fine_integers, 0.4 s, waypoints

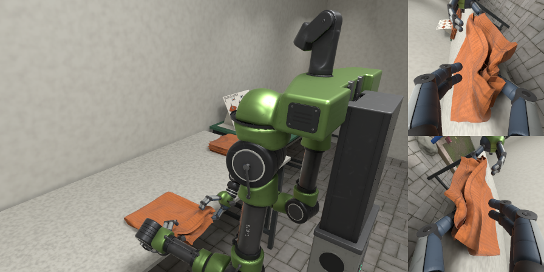R 465 -100 849, 34 89 -29, 35 17 92, 43, tips 0 -30 145, 12 30 146, -12 30 146. L 474 92 851, 35 -87 -34, -41 19 -89, 49, tips 0 33 145, 12 -33 147, -12 -33 147. Base. Camera -210 822 1670, 56 -74 -36, -79 -61 3
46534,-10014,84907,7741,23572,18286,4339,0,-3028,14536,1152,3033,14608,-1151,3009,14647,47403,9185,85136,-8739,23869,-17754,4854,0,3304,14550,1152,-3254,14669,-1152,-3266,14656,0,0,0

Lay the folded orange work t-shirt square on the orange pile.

46340,-10117,84344,7715,23546,18299,3127,0,-2662,14489,1151,2551,14623,-1151,2536,14641,47144,9275,84687,-8634,23749,-17836,3494,0,2830,14535,1152,-2852,14650,-1151,-2971,14636,13,1,1
